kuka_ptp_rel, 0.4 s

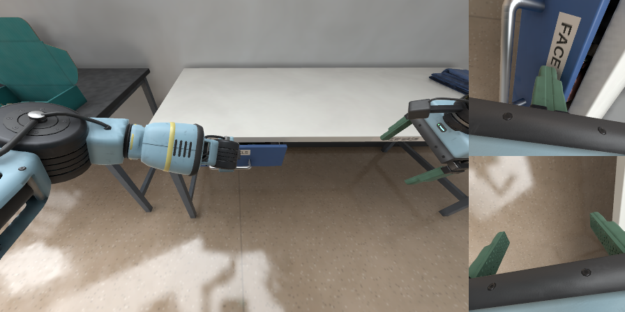R joints 151 75 -103 115 -88 87 -51, 495 -390 913, 26 1 -97, 96 2 26, 109. L joints 128 10 -116 86 45 -62 9, 669 27 744, 71 1 -71, 71 1 71, 0. Torso joints 282. Base. Head 0 46. Camera 232 0 1184, 70 0 -72, 0 -100 0

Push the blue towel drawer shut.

L: PTP_REL {A1 -0.49, A2 -0.64, A3 0.34, A4 -3.00, A5 0.79, A6 1.40, A7 -1.99}
